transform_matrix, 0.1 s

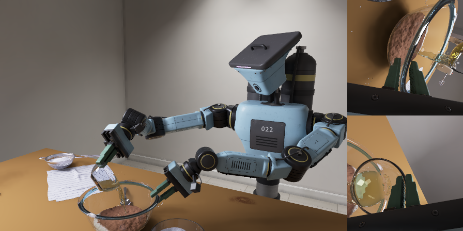R 686 -383 241, 88 4 -47, 47 -22 86, 4. L 569 -258 106, 44 -66 -61, 34 -51 79, 17. Camera 1324 209 563, -86 -46 -20, -47 88 0
right matrix: 0.069 0.467 0.882 0.686 0.976 -0.215 0.037 -0.383 0.207 0.858 -0.470 0.241; gripper: 0.004
left matrix: 0.831 0.345 0.436 0.569 0.556 -0.509 -0.657 -0.258 -0.005 0.789 -0.615 0.106; gripper: 0.017

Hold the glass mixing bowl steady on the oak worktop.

right matrix: -0.018 0.393 0.920 0.677 0.985 -0.152 0.084 -0.376 0.173 0.907 -0.384 0.246; gripper: 0.000
left matrix: 0.825 0.346 0.446 0.571 0.565 -0.495 -0.660 -0.257 -0.007 0.797 -0.604 0.106; gripper: 0.000
